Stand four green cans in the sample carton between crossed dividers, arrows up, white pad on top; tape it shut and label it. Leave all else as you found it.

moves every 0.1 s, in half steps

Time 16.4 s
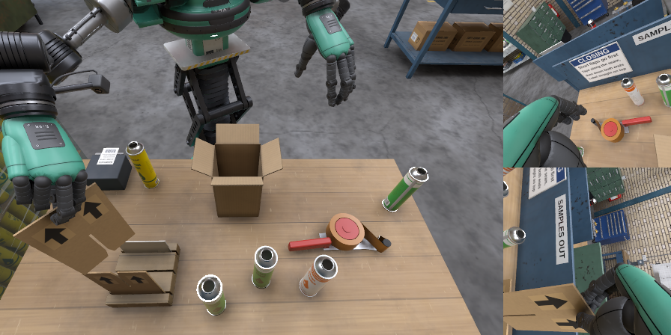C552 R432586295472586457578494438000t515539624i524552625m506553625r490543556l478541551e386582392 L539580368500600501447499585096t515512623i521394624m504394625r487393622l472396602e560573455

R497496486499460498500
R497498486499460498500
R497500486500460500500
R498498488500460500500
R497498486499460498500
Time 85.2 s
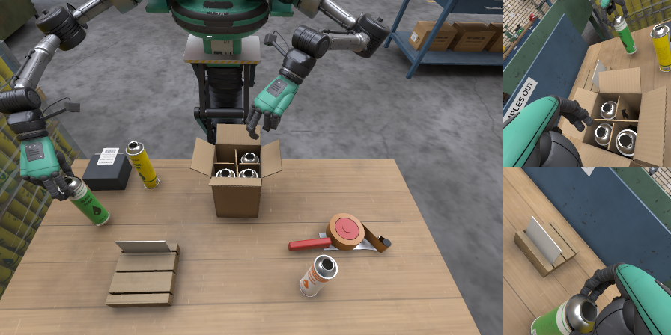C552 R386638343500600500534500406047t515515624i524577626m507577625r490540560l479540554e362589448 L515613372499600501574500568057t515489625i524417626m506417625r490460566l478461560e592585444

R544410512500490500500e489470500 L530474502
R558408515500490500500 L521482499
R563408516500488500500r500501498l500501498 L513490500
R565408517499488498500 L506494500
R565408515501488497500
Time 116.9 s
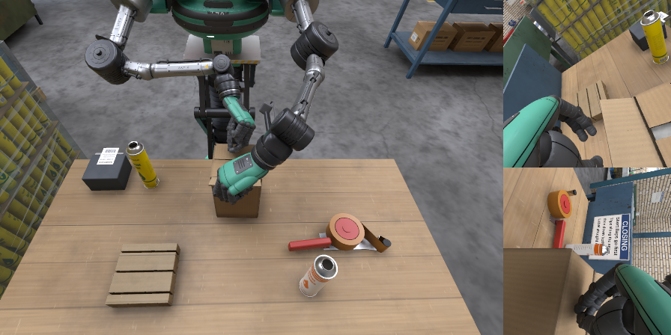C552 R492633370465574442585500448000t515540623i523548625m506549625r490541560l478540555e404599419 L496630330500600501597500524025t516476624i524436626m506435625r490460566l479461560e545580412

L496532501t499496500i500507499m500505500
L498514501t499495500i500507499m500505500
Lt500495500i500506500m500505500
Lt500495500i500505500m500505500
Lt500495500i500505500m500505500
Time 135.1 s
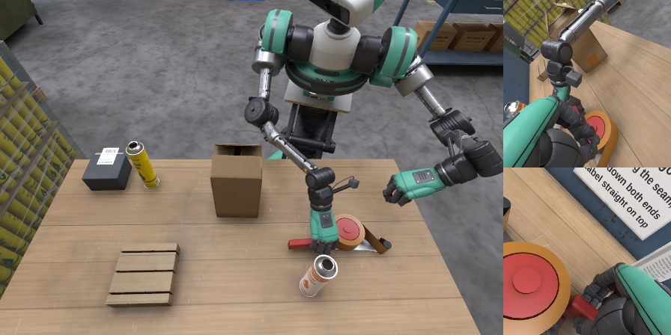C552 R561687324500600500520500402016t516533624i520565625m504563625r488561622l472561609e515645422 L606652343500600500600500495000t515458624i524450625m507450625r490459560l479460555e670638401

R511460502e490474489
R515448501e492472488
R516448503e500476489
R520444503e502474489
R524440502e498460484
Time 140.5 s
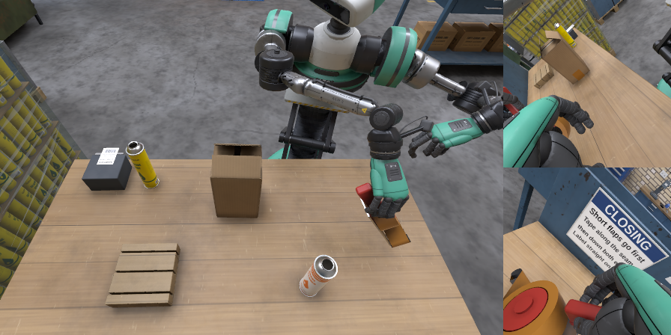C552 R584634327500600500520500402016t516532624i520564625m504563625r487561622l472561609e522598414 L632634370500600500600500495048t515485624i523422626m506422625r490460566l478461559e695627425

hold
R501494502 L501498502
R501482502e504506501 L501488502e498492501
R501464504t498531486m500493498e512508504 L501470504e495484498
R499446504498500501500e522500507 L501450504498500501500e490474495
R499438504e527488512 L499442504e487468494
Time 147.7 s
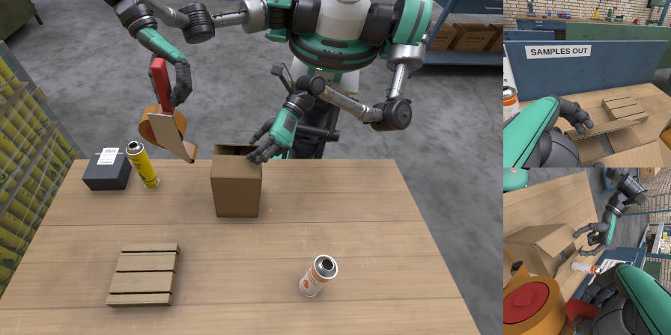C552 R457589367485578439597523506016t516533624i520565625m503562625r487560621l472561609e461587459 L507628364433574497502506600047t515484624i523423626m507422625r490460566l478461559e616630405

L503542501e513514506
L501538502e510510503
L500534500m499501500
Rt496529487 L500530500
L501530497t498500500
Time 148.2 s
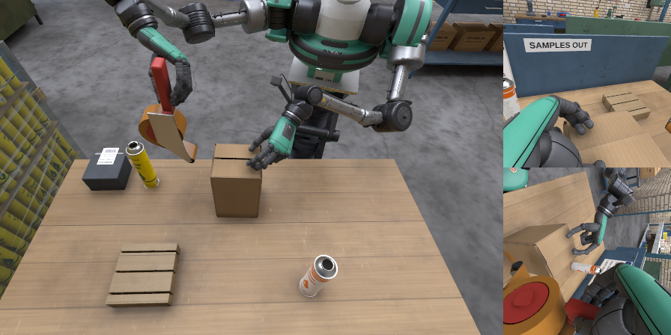C552 R457589367485578439597523506016t516533624i520565625m503562625r487560621l472561609e461587459 L507635365432574497502506600044t517482624i523423626m507424625r490460566l478461559e618632406

Lt497501500
L502520499
L500518500503498497500t497502500m498498501
Lt496502500
Lt496503500m498498502
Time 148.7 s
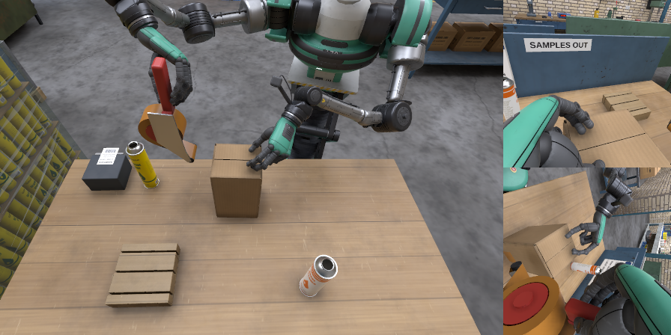C552 R457589368485578439597523506016t516533624i520564625m503562625r487560621l472561609e461587458 L507635365432573496502507600043t516482624i523423626m507424624r490460566l478461559e618633407

R506506498497498499500 Lt496503500
R518522496492496496500 L501518497m497498502
R526536495487496494500 Lt495504500
R528542496487496492500 Lm497497502
R523540498490496495500e489526534 Lt495504500
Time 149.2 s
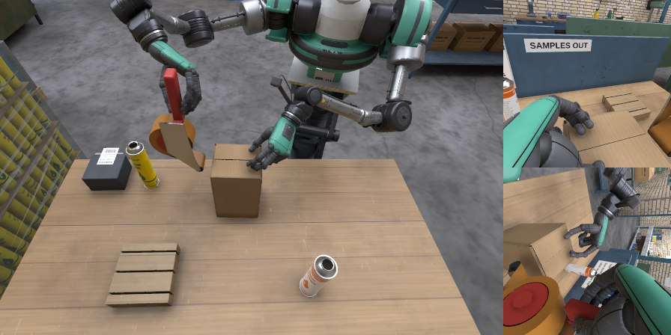C552 R463596367491573432598519507016t515532624i520564625m503562625r487560622l472561609e459594463 L507635365432573496501507600044t516482624i523423626m507424625r490460566l478461559e618633406

R518540498495496498500e493520528
R514534497496500495500e495516521 Lt495505500m497496502
R510528499498504488500e495516517
R508516499499506479500
R506506498500506470500 Lm497496503
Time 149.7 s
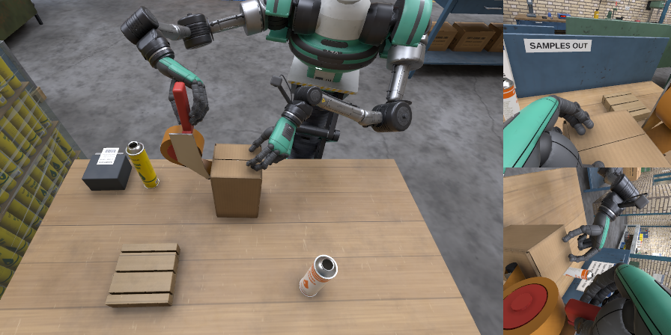C552 R466603367497572431600508505016t514532624i520564624m503563625r487561622l472561609e457598469 L507635365432573496502507600044t515483624i523423626m506424625r490460566l478461559e618633406

R504500499499508466500 Lm498495503
R506498498499510466500i501482493m501491496l501498500
R506498498499508473500 Lt495504500
Rt502531487i500486494
Rt504532487i499490496m500493497l500494499 Lm498494502
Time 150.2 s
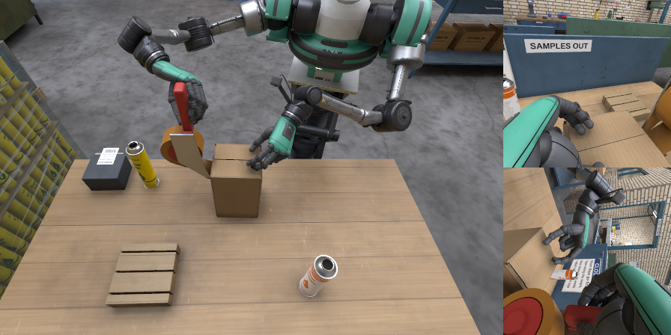C552 R467603367508572431599488499016t510529624i522559623m504562625r487563623l473565610e457601471 L507635365432573496501507600045t515484624i523423626m506424625r490460566l478461559e618633406

Rt506533487m500494497l499494499
hold
R504498499t506533487 Lt496504501
R511498500497506492500t507533486 Lm498493502
R518494502496510489500
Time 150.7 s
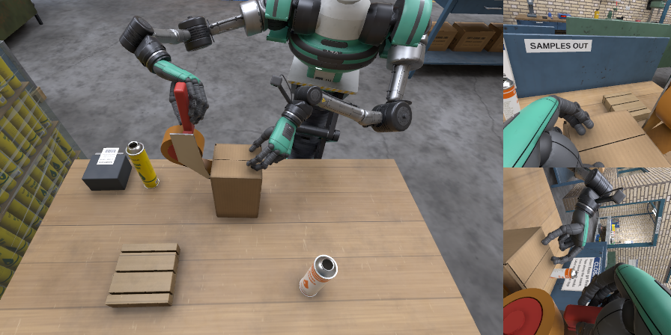C552 R468603367506571430599487496017t510528624i522559623m504561625r487563623l472565610e457601472 L507635365432573496501507600045t514483625i523423626m506424625r490460566l478461559e618633406

R524484502495508493500l499495499
R527474499498504501500t509535486i499493497m500495498
R530470496500500506500t510536486m500496498r501493498 Lt497505500m498493502
R530470496501498508500t511536486l498494499 Lt497505499
R533472497500498511500i499494498 Lm498492502
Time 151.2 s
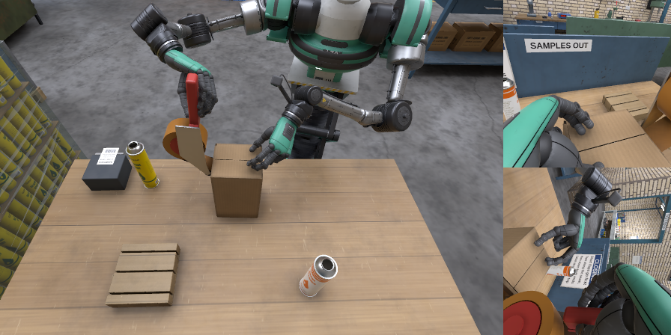C552 R473597367499570429600495493017t510527624i522557623m504560624r487562623l472565610e456600474 L507635365432573496501507600045t514484625i523423626m506424625r490460566l478461559e619633406

R533474497500498511500t512537486r501493497
R535476496500498511500l498495499
R537480496500498513500t512537486
R538482495500500513500l497495499 Lt498504500m498491502
R537484496500500513500t513537485
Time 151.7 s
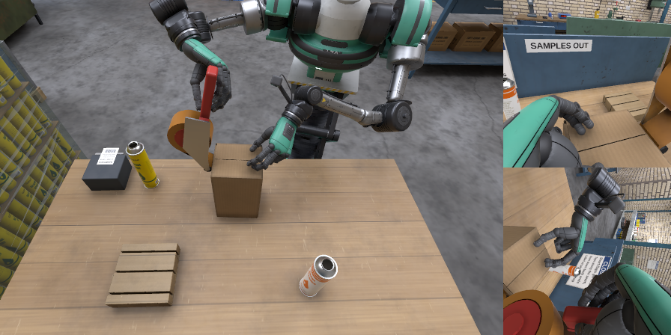C552 R480593367487569429599511493017t511527624i522558623m504560624r488562622l472564610e457597471 L507635365432574496501507600046t514484624i523423626m506424625r490460566l478461559e619633406

R535486496501500510500e501488491
R533490497501498508500l497496499e501488491
R531492498501498508500t513537485m500496499 Lt498503500m499491502
R530492496501498508500
R532492495501498510500 Lm499491503
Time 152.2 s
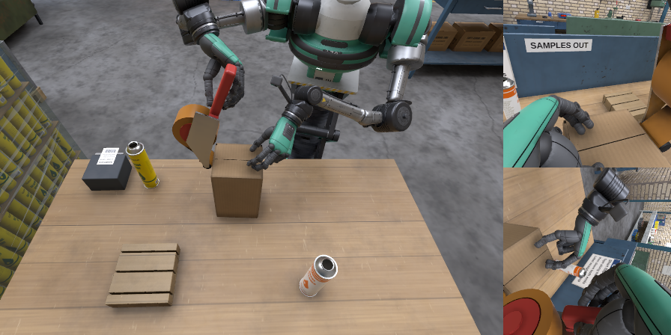C552 R486591367479567429597525495017t513527625i522558623m504560625r488562622l472564610e457594468 L507635365432574496501507600046t514484624i523423626m506423625r490460566l478461559e619633406

R532494495502498512500r500494498 Lt499503501
R533494497501496515500
R533498497502494518500l498496499 L499520496m498491503
R533500497502496518500t511537484
R532504495503496516500i499490496l499497499
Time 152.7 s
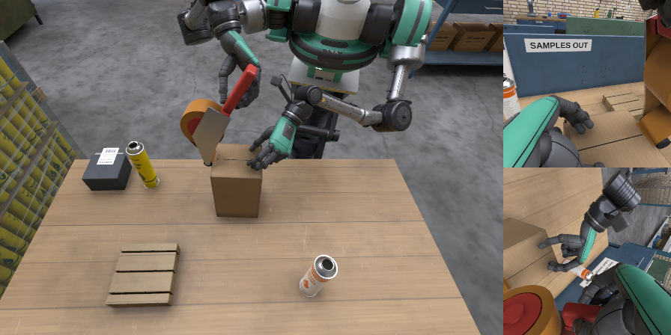C552 R494590368469563429591542498017t516530624i522562624m504562625r487561622l471563609e459592463 L507635365432574496501507600046t515484625i523423626m507423625r490460566l478461559e618633406

R532504495502498512500t509535485i498488496m500495497l500497500
R532504495502498506500t508534485m500494497 Lt498503500
R523502494501500502500i499487495l500496500
R513502495t508533486l500497499 Lt498503499
hold
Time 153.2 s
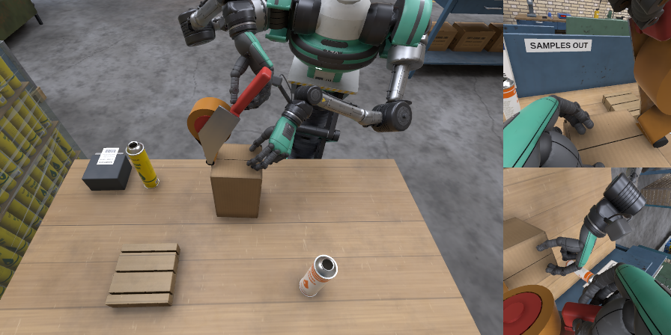C552 R499590367465562430587549499016t517530624i522562624m503562625r487561622l471562609e461591459 L507635365432573496501507600047t515485624i523423626m507423625r490460566l478461559e618633406

Rl501498499
Rt507533486r501494498l501497499 Lt499501500
R502504495503496497500l501496499 Lm497491502
R507504495506492500500 Lt499500500
R511504496508488504500
R513504495508486506500 Lt499500500
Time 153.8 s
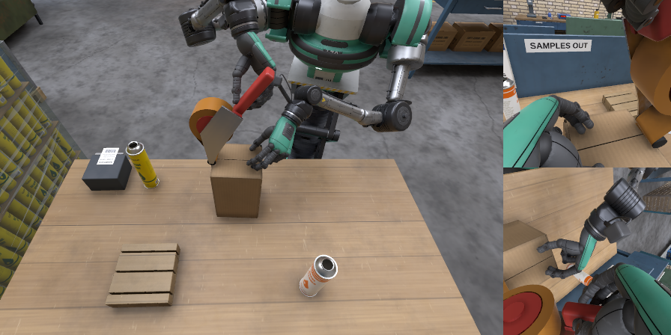C552 R500590368467563430586551504016t517530624i522562624m503562625r487561622l472562609e462590457 L507635365432573496502507600047t515485624i523423626m506422625r490460566l478461559e618633406

R513504495511486507500
R513504495511486507500 Lt499499501
R513504495508490506500 L502514499
R511504496503494503500t504532486i498485494l501498500 L507504513m497492503
R511504496501498502500 L508494523500498494500m497494502
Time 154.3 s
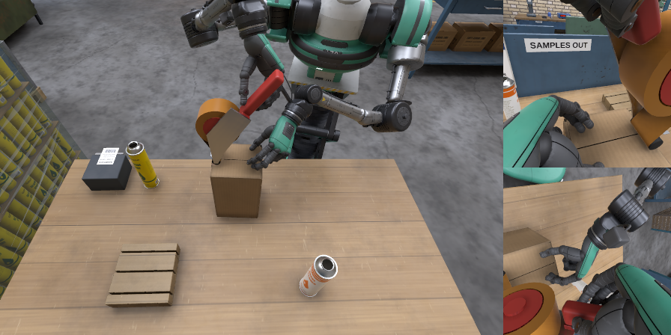C552 R504590367469565431581556517016t518532624i522563625m503562625r488561622l472561609e465589452 L507635366433574496502507600049t514484625i523423626m506418627r490460566l478461559e619633407

R512504498 L507488532494496489500t500500499
R513504500501500502500 L499490534488494485500t501500499m498502500
R513504500t504531487m501493497r500493497l503497499 L490494533480494479500m501506499
R513504500500500500500 L485502529476492474500t501500500m502507498
R513504500500502500500 L484504527474492473500m502506498e459474498
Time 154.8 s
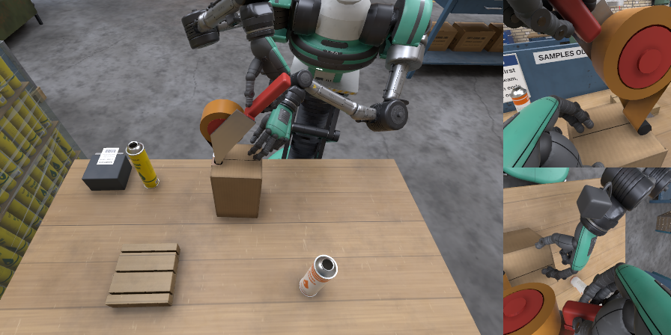C552 R507591367467565431579558517016t517531624i520563624m503562625r487560622l472561609e466588451 L507634373445582483499519598048t515484624i523423626m505420627r490460566l478461559e613631407

R513504500 L484506527476490474500e458468496
R512504498498500501500t503531487i500485495l502498499 L484506527476490474500e459460491
R513504500498500501500 L485508529474492475500m501501500e454454491
R513504500501500502500 L484508527474492473500e453452493
R513502500l501499500 L484508527475492473500e449450501
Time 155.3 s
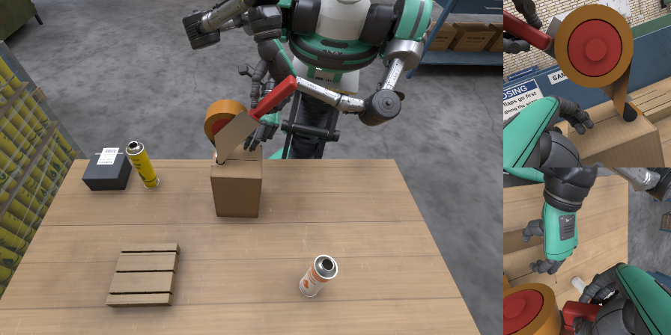C552 R510592367465563431578561516016t517531624i521563625m503562625r487561622l473562609e467588449 L504636379466586461498541591046t515484624i523423626m506423625r490460566l478461559e602621405

R512502498500500500500 L484508527476492474500e448458510
R513502500498500501500 L486512522478494480500e457474515
R513504500499500503500 L493520515486496486500
R513504500 L496524508493498492500
R515504499500500500500 L501526502
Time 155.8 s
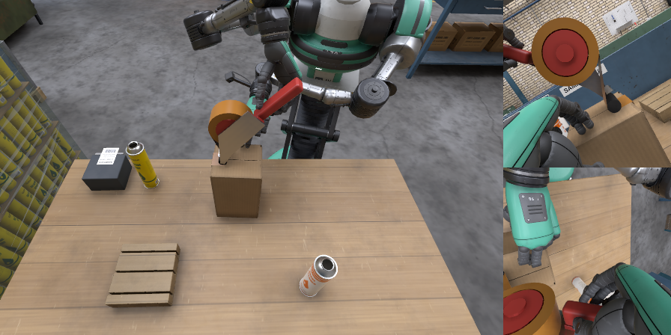C552 R513593367463562431576563516016t517532624i521563625m503562625r487561622l472562609e468588447 L501640383482583447501554584046t515484624i523423626m507423625r490460566l478461559e593616407

R515504499500500500500 L500522500
R513502500501500502500
R509504497t502531487l501498499
R509506497500500500500 Lm499505500
R511506496498500501500 Lm499506500
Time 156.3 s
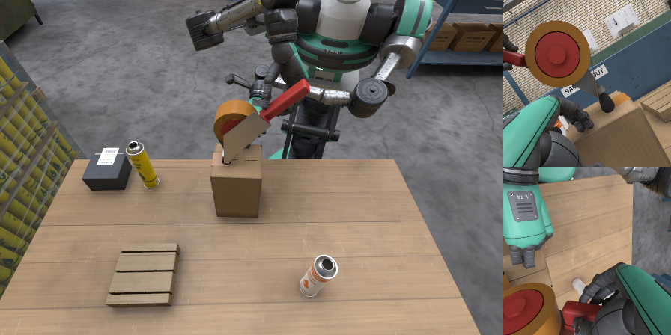C552 R516594367461562431574565516016t517532624i521563625m503562625r487561622l472562609e470587446 L501640384482582445501556583048t515484624i523423626m507419625r490460566l478461559e593617408

R511504496499500503500 Lm499507501
R509502497
Lm499508501
hold
L500516494m499509500
Rt501530488r502493497
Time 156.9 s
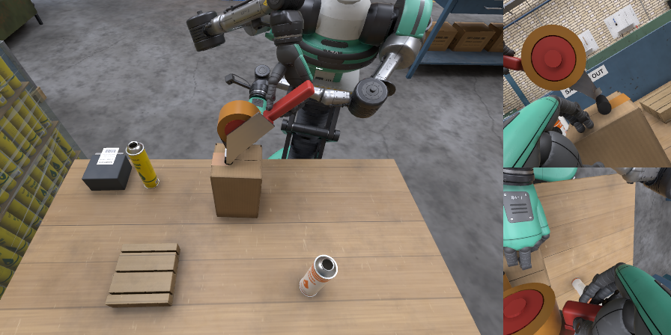C552 R518594367460560431573566516016t517532624i521563625m503562625r487561622l472562609e470587445 L501640384482581445501556582047t515484624i523423626m506420625r490460566l478461559e593616408

R501502496 Lm499510500
R511506496500500500500 Lm499511500
R525508498501500502500
R534508499501498502500 Lm499512499
R537510496501498502500
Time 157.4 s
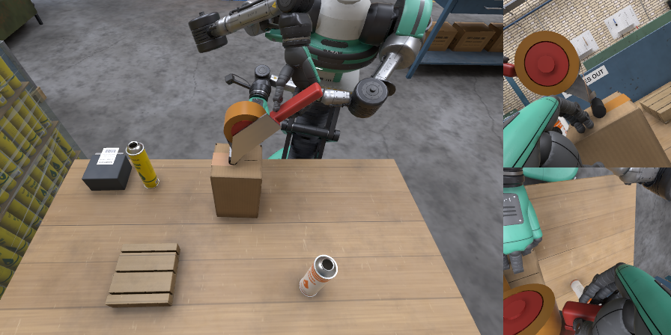C552 R523595368459560431572568516016t516531624i521563625m503562625r488561622l473562609e472587443 L501640384482581444501557582047t515484624i523423626m506420626r490460566l478461559e593616408

R535510496501500502500e516492484 Lm499512499
R535510496501500502500 Lm499513499
R534510499500500500500
R534512499500500500500
R533510497501500502500 Lm500513498
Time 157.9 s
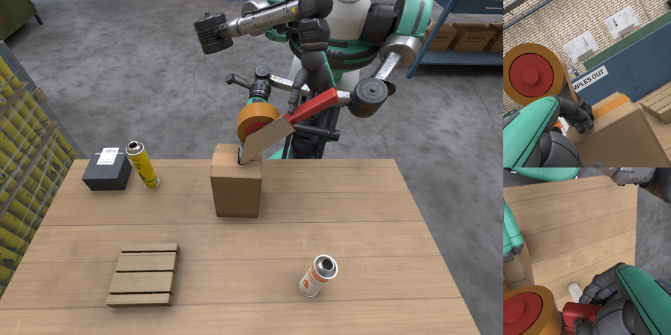C552 R532597368456558431569571516017t515530624i521562624m503562625r488561622l473563609e477586438 L501640384482581444501557582047t515484624i523423626m506421626r490460566l478461559e593616408

R533510497 Lm500514498
R533510497502500499500
R533510497500500500500 Lm499514498
R533510497500500500500
R533510497
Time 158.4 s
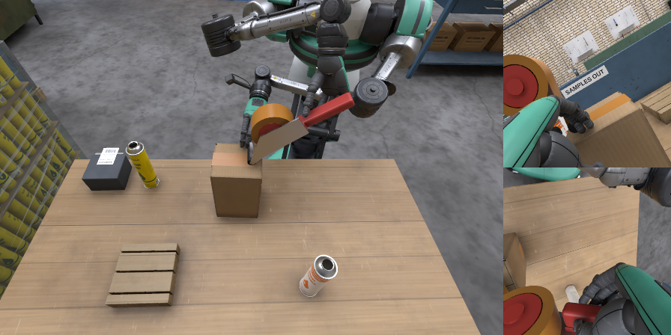C552 R541599368454556431566574516017t515530625i521562624m503562625r488561622l473563609e483585434 L501640384482581444501557582047t515484624i523423626m507421626r490460566l478461559e593616408

R533510497502500499500t503532487i499488496l501498500 Lm499515498
R533510497503500501500
R527510497505500513500
R518508496509500525500
R515508495509500533500e542458481 Lm498515497
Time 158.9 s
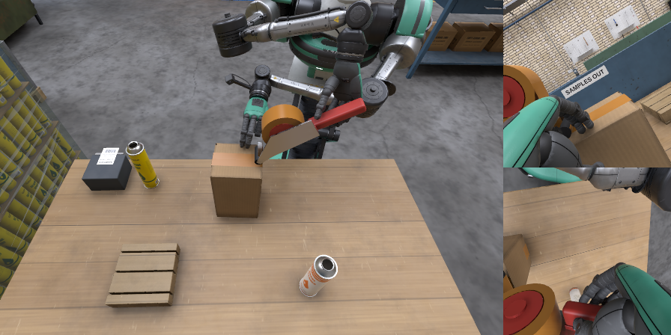C552 R547601368446551433554582519016t517532624i521564625m503562625r488561622l473562609e491582428 L501640384482581444501557582046t515484624i523423626m507422626r490460566l478461559e593616408

R516506497509500533500i499485494m501492496e545446484 Lm498516497
R523506498506500530500e550450485
R531510498505500521500t499529487i500482493r500495498l499500500e548460487
R533514497503500514500e542464492
R528518496501500508500e534470494
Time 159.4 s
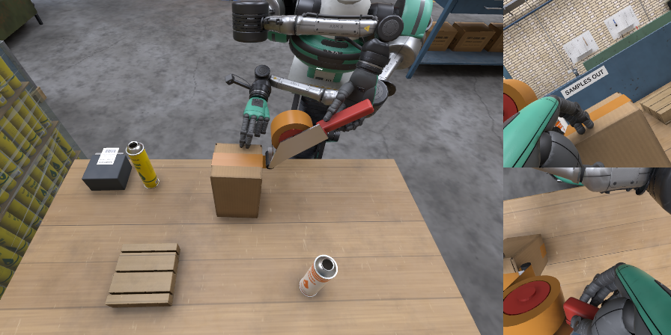C552 R554604368436542435537590522015t521532624i521565625m504560623r488555620l473561609e503571425 L501640383482581444502557582046t515484624i523423626m506422625r490460566l478461559e593616408

R521526499t496530487r500499500e521488495
R515530499499500504500e515502495
R508530499t494530487m500495499l500499500e511510494
R506522498e507510495 Lm500516497
R504516499e507508495
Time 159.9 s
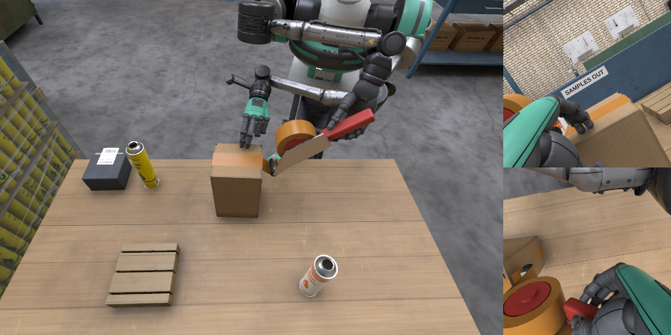C552 R557610368435541435535591522015t520532625i521565625m504560624r488556620l472560609e507571424 L501640383482581444502557582046t515484624i523423626m506422625r490460566l478461559e593616408

R502512499e508500497
R500508500501500504500t493530486l500499500e506502498 Lm499516497
Re506500498
R500504500
hold
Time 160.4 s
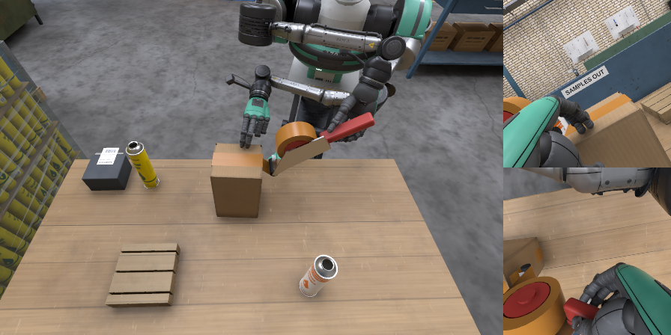C552 R558612368435540436535591522015t519532625i521565625m504560624r488556620l472559609e507572423 L501640383482581444501557582046t515484624i523423626m507422625r490460566l478461559e593617408

R499498498499500503500
hold
hold
R497498499t492530486m501494498l500501500
hold
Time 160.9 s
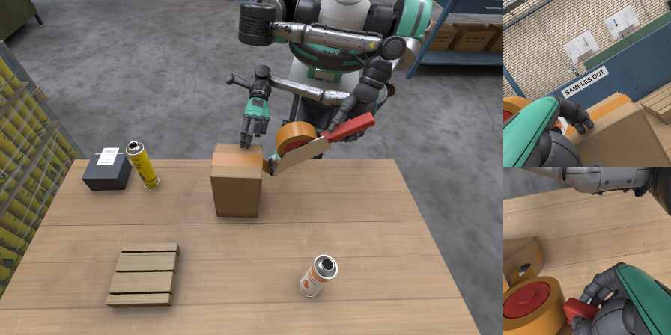C552 R558612368435540435534591522015t518532625i521565625m504561624r488557620l472560609e507572423 L501640383482581444501557582046t515484624i523423626m507422625r490460566l478461559e593617408

R496500495
R496500495
Lm498517497
hold
hold
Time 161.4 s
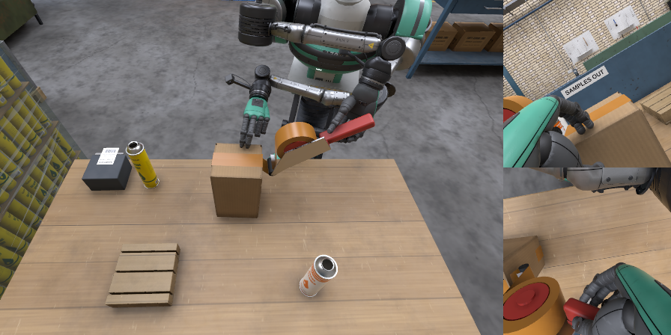C552 R557612367435540435534591522016t518532625i521565624m504561624r488557620l472560609e507572423 L501640384482581444501557582046t515484624i523423626m506422625r490460566l478461559e593617408

hold
R490494495
R483488493t492530486l500499500
R478484493
R478486493
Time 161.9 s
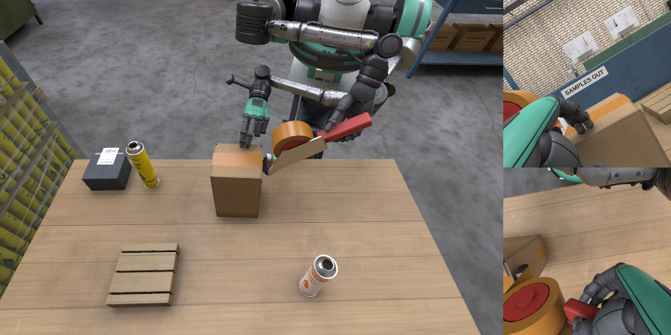C552 R554610366435540435534591522016t517532625i521564624m504561624r488557621l472559609e505571424 L501640384482581444502557582046t515484624i523423626m506422625r490460566l478461559e593617408

R481492494
R484498497499500504500
R491502499500502511500
R499506496498506520500 Lm500518496
R505508496498508524500t491531485r500499500l500501500
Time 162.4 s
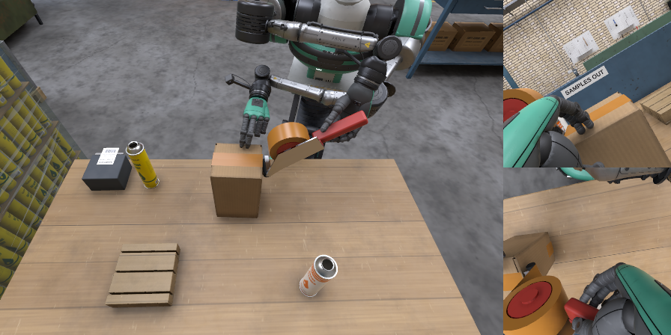C552 R552610366431535437528594521016t517531625i521564624m504561624r488556620l472559609e506571424 L501640383482581444502557582046t515484624i523423626m506422625r490460566l478461559e593617408

R507508495499506526500
R505508496499506526500e543490491
R503508497499506526500e549486493
R501506496499508528500r500501501l501499500e544496493
R501508496500508525500
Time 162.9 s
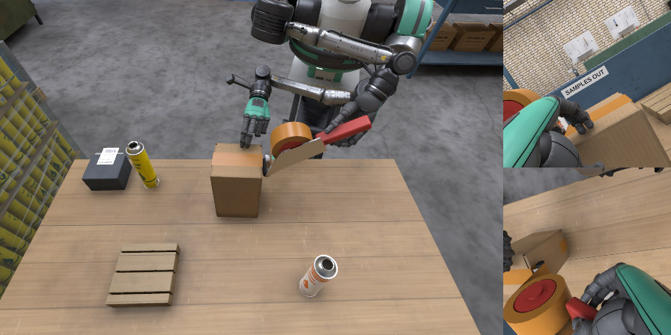C552 R554612365422521441512598518017t517532625i520566624m504562624r488557621l473560609e516569422 L501640383482581444501557582046t515484624i523423626m507423625r490460566l478461559e593616408

R497506497500504519500m501493498r500499500 Lm498516497
R493502498500502513500r500500499
hold
hold
Rr500499500l500501500
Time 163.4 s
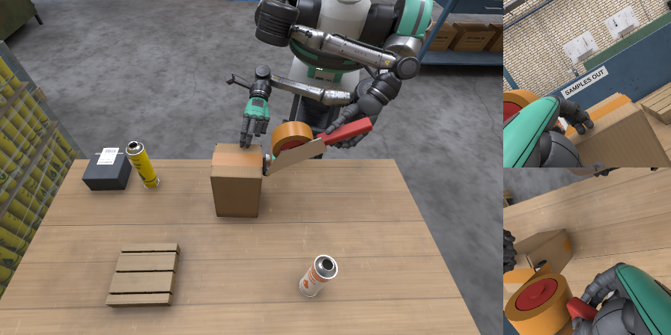C552 R555612365421518442509598518017t517532624i520566624m504562625r488557620l473559609e519570422 L501640383482581444502557582046t515484624i523423626m506423625r490460566l478461559e593616408

hold
hold
hold
hold
R489500498497504510500
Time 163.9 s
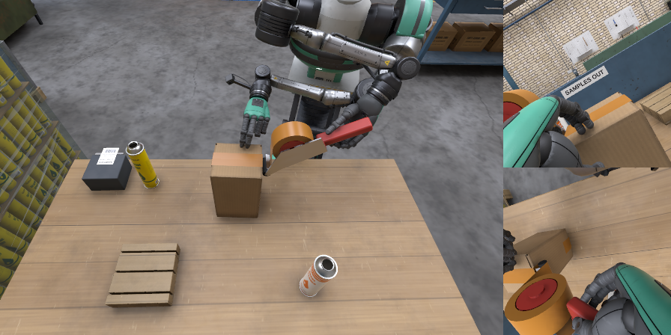C552 R555612365421518442509598518017t517532624i520566624m504562625r488556620l473560609e519570422 L501640383482581444502557582046t515484624i523423626m507423625r490460566l478461559e593616408

R489504498493506511500e507516495
R489512498e504522494 Le503504501
R489520498499504509500e502526495
R489518498 Lm498517496
R489526500501502510500
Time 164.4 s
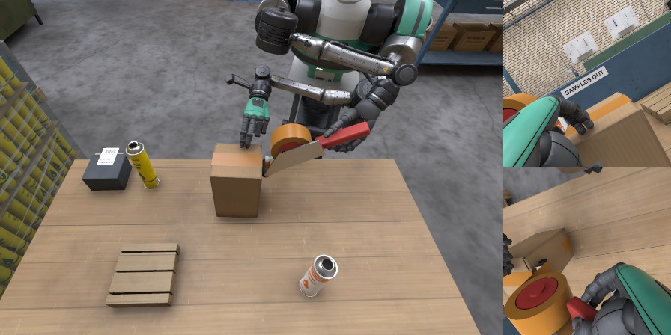C552 R554616365419515444508599514018t517532624i519566624m504563625r488556620l473560609e520575421 L501640383482581444502557582046t515484624i523423626m506423625r490460566l478461559e593616408

R489524500
R489524498e499522498
R489524498
R487520498
R478504499500500500500
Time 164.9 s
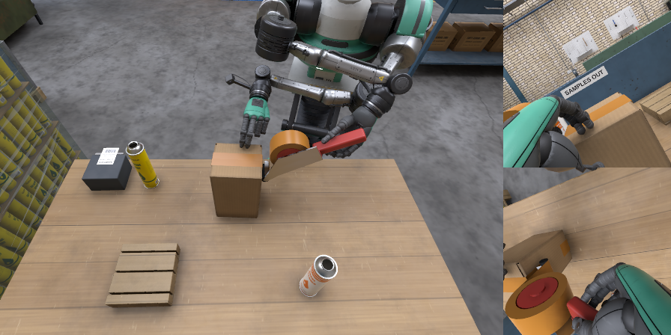C552 R554621365419515444508599514018t517532624i519566624m504563625r488556620l473560609e520579420 L501640383481581444502557582046t515484624i523423626m506423625r490460566l478461559e593616408

R468486499499500490500e459478510
R459474498498500484500e450466514
R460470499500502483500e448470516 Lm498515497
R460472499500502483500e445486517
R461470497500500483500e445490519
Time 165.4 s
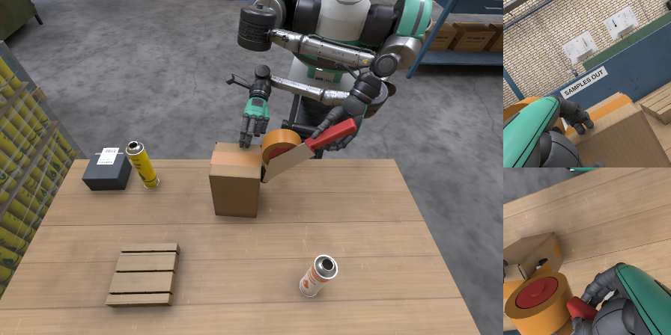C552 R547615365423530443528595513018t517532624i519567624m504563625r488556620l473560609e507574423 L501640384481581444502557582046t515484624i523423626m506423625r490460566l478461559e593616408

R460472499500500483500e448490521 Lm499516497
R462474501500500483500e449494522
R462472501498500484500e451494524
R465472497498500484500e456492524
R474482499 Lm499515497
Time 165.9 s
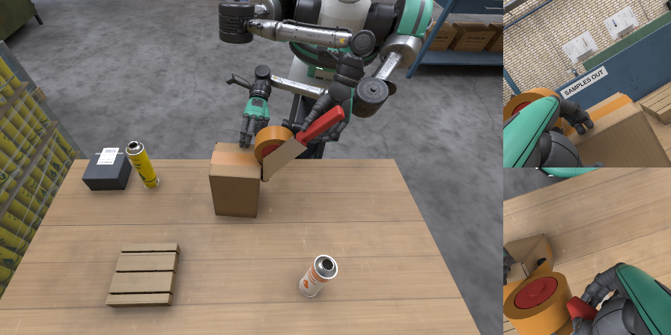C552 R540609365431545443546588513018t517532624i519566624m504563625r488556620l473560609e494573428 L501640384481581444502557582046t515484624i523423626m506423625r490460566l478461559e593616408

R485494499503500501500
R490500497502500506500
hold
hold
R507502502495496498500
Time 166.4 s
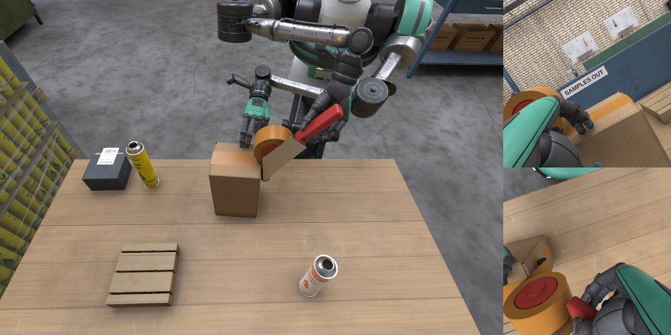C552 R539609365432546443547587513018t517532624i520566624m504563625r488556620l473560609e493573429 L501640384481581444502557582046t515484624i523423626m507423625r490460566l478461559e593616408

R520500503490492489500
R529488503488490485500 Lm498515498
R528474501489492487500t492530486i501482495m500491496r501497499 L501516497
R525458500 L501504497
R518446498497498499500t496531486i500485496r501493498 L504490499
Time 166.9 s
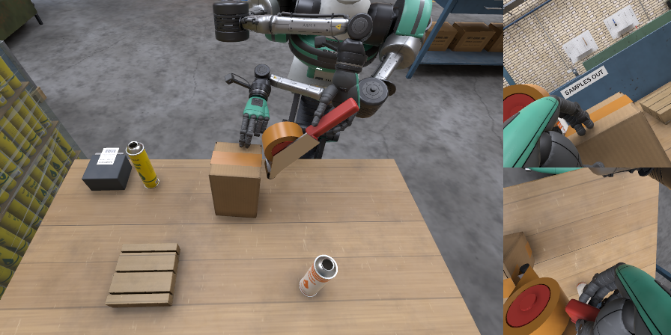C552 R546603365440548436556582510017t512532624i522564625m505563625r488560622l473560609e491573430 L501639383482582445502556583044t515484624i523423626m505427625r490460566l478461559e593616408

R516436497500498500500 L508476504
R517432500499500498500 L515466514m500508498
R520430503499500496500t498531486r501493497 L532460535m501494501
R520434503499500496500 L547462555m501488502
R515458501 L549466561m501488502e515518499
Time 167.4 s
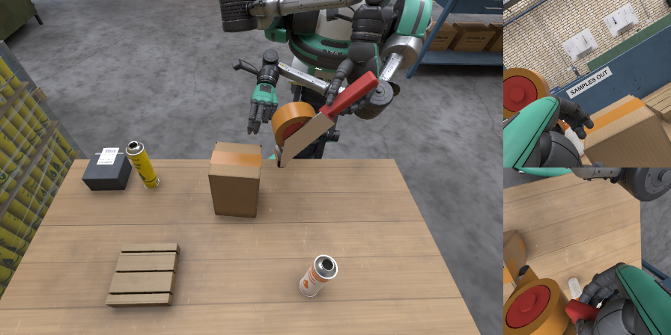C552 R550587365443551435559580510017t512532624i522564625m505563625r488560621l473560609e496567429 L508631391482583447502555584043t515483624i523423626m506429625r490460566l478461559e595615406

L546472558m501492501e514580540
R500498500 L537480540e511604560
Rt499531486r500494498 L524492519e506570547
hold
hold
